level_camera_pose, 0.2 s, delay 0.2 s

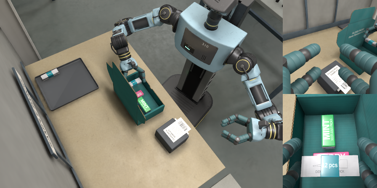R 14 1009 622, 35 73 -59, -86 0 -51, 71, tips 19 -44 131, 19 43 131, -19 44 131, -19 -44 131. L 355 817 312, -96 24 13, 11 -8 99, 24, tips 19 20 131, 19 -20 131, -19 -20 131, -19 20 131. Base. Camera 1133, 4 87 48, 100 -5 0
R504752405535573441414500449071t500500500i500500500m500500500r500500500 L589704328404524513511492599024t500500500i500500500m500500500r500500500 B500500500

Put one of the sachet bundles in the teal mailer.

R504752404537573443416500446071m500482499r500518499 L589704328404524513512492599024
